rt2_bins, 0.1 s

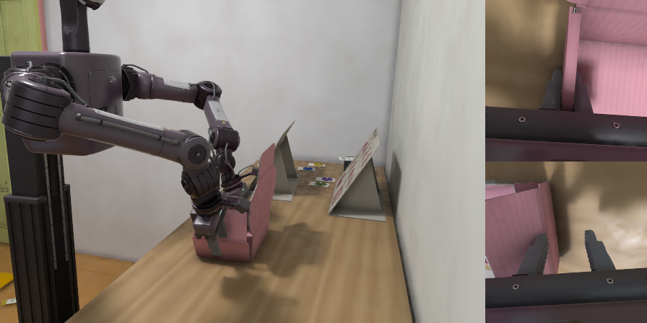R 507 -161 82, 9 46 -89, -6 -89 -46, 45. L 534 134 22, 45 -3 -89, -6 -100 0, 9. Base. Camera 737 -1063 503, -19 96 -23, 98 19 2

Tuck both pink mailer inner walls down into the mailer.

0 130 137 131 130 121 124 151 128 128 128 128 128 128 236 128 128 128
